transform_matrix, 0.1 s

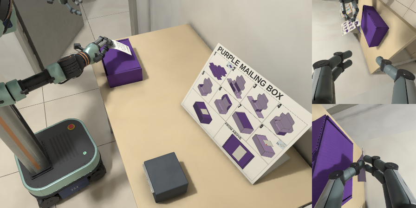R 417 -137 966, 87 45 -19, 24 -7 97, 0, tips 0 -6 145, 12 7 146, -12 6 146. L 412 182 995, 39 -87 -31, -4 32 -95, 53, tips 0 35 146, 12 -34 146, -12 -34 147. Base. Camera 101 -1016 1623, 35 55 -76, 84 -54 -1
right matrix: -0.425 0.245 0.872 0.417 0.889 -0.071 0.453 -0.137 0.173 0.967 -0.188 0.966; gripper: 0.000; thumb: 0.000 -0.006 0.145; index: 0.012 0.007 0.146; middle: -0.012 0.006 0.146
left matrix: -0.921 -0.037 0.389 0.412 -0.379 0.323 -0.867 0.182 -0.093 -0.946 -0.311 0.995; gripper: 0.053; thumb: 0.000 0.035 0.146; index: 0.012 -0.034 0.146; middle: -0.012 -0.034 0.147
base: 0.000 0.000 0.000

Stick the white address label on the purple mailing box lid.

right matrix: -0.425 0.247 0.871 0.418 0.888 -0.074 0.454 -0.140 0.176 0.966 -0.188 0.965; thumb: 0.000 0.002 0.141; index: 0.012 -0.001 0.143; middle: -0.012 -0.001 0.143
left matrix: -0.921 -0.038 0.388 0.413 -0.379 0.326 -0.866 0.180 -0.093 -0.945 -0.315 0.995; gripper: 0.052; middle: -0.012 -0.034 0.146
base: 0.000 -0.001 -0.001
